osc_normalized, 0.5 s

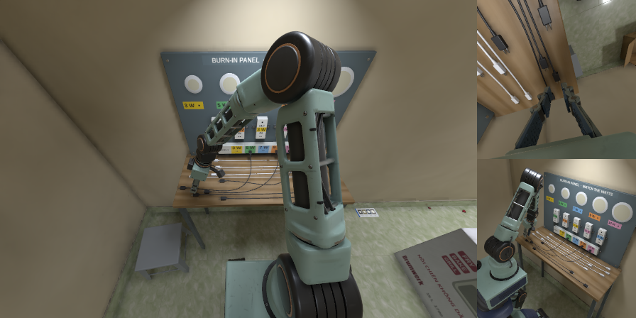R 416 324 73, 3 37 -93, -100 8 0, 26. Base. Camera 0 134 684, 69 -2 -72, -2 -100 0

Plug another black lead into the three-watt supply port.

[-0.023, 0.045, -0.021, 0.005, -0.004, 0.051, 0.62, 0.000, 0.000, 0.000]
